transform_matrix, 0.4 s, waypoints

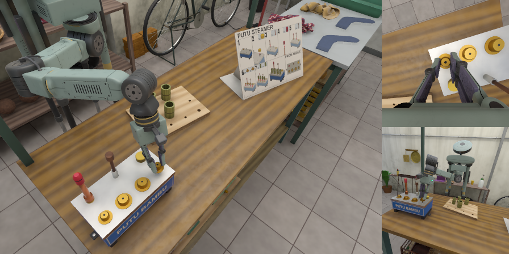R 819 -181 164, 28 -9 -96, -29 -96 0, 21. Base. Camera 1125 -448 781, -39 54 -75, 76 65 7
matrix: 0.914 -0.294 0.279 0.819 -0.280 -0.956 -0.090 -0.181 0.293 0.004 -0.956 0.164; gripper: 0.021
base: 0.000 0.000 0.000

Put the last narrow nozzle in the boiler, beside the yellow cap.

matrix: 0.914 -0.294 0.279 0.819 -0.280 -0.956 -0.090 -0.181 0.293 0.004 -0.956 0.150; gripper: 0.016
